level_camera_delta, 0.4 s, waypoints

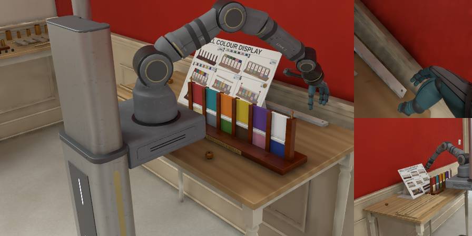R 467 592 1390, -1 100 0, 78 1 62, 52, tips 12 7 105, 18 71 105, 4 71 105. Base. Camera 1461, -2 41 91, 100 5 0

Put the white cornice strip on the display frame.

R502534530500500499501t500500500m500499500 B500500500
